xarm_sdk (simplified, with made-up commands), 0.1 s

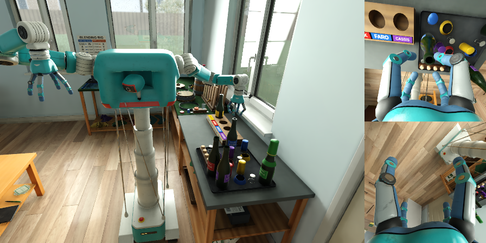R 367 -317 548, 0 0 -100, 0 100 0, 126, tips 0 -73 123, 72 0 123, 0 72 123, -72 0 123. L 72 597 291, -2 0 -100, 63 78 -1, 50, tips 0 32 123, 32 0 123, 0 -32 123, -32 0 123. Base. Camera 1176 81 793, -89 14 -44, 14 99 2
right.set_servo_cartesian([367.0, -316.7, 548.1, -180.0, -0.1, -180.0])
right.set_gripper_position(850)
right.move_thumb(0.0, -72.6, 123.2)
right.move_index(72.4, 0.0, 123.3)
right.move_middle(0.0, 72.4, 123.3)
right.move_ring(-72.4, 0.0, 123.3)
left.set_servo_cartesian([72.2, 597.3, 290.6, -179.4, -0.9, 140.9])
left.set_gripper_position(338)
left.move_thumb(0.0, 31.9, 123.2)
left.move_index(32.0, 0.0, 123.1)
left.move_middle(0.0, -31.8, 123.2)
left.move_ring(-32.2, 0.0, 123.4)
base.move(0.0, 0.0, 0.0)

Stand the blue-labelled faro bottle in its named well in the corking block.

right.set_servo_cartesian([366.6, -316.8, 548.1, -180.0, 0.0, -180.0])
right.move_thumb(0.0, -72.5, 123.2)
right.move_index(72.3, 0.0, 123.3)
right.move_middle(0.0, 72.3, 123.3)
right.move_ring(-72.3, 0.0, 123.3)
left.set_servo_cartesian([81.2, 595.5, 284.1, -179.4, -0.5, 145.0])
left.set_gripper_position(337)
left.move_index(31.3, 0.0, 123.0)
left.move_middle(0.0, -31.3, 123.0)
left.move_ring(-31.8, 0.0, 123.3)
